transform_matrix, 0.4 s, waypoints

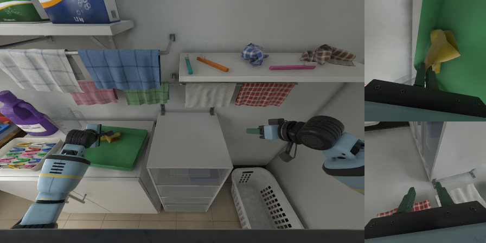R 509 -316 1009, 68 24 -70, -21 97 13, 50. L 608 458 880, 72 25 -65, -68 8 -73, 4. Base. Head 0 43. Camera 151 0 1398, 73 0 -68, 0 -100 0
right matrix: -0.706 -0.206 0.677 0.509 -0.056 0.970 0.237 -0.316 -0.706 0.130 -0.696 1.009; gripper: 0.050
left matrix: 0.126 -0.682 0.720 0.608 -0.965 0.085 0.249 0.458 -0.231 -0.726 -0.647 0.880; gripper: 0.004
base: 0.000 0.000 0.000
head: 0.001 0.752

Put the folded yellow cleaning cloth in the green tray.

right matrix: -0.708 -0.204 0.676 0.509 -0.056 0.970 0.235 -0.316 -0.704 0.128 -0.699 1.010; gripper: 0.049
left matrix: 0.127 -0.682 0.720 0.584 -0.965 0.083 0.249 0.461 -0.230 -0.726 -0.648 0.855; gripper: 0.000
base: -0.001 0.000 0.000
